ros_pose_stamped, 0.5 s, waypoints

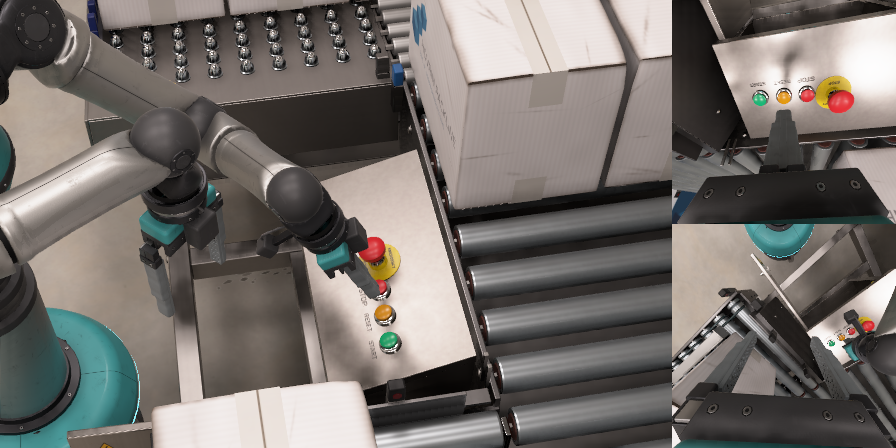R 397 58 936, 0 0 -100, 0 100 0, 80. L 484 298 716, 33 27 -90, -67 75 -2, 0. Camera 966 -435 1944, -37 51 -78, 81 58 -1
right_pose: {position: {x: 0.3967, y: 0.0585, z: 0.9360}, orientation: {x: 0.001, y: 1.000, z: 0.001, w: 0.001}}
right_gripper: {position: 0.0800}
left_pose: {position: {x: 0.4844, y: 0.2976, z: 0.7157}, orientation: {x: -0.349, y: 0.911, z: 0.069, w: 0.207}}
left_gripper: {position: 0.0000}

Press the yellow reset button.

left_pose: {position: {x: 0.4898, y: 0.3018, z: 0.6907}, orientation: {x: -0.349, y: 0.911, z: 0.068, w: 0.206}}
left_gripper: {position: 0.0002}
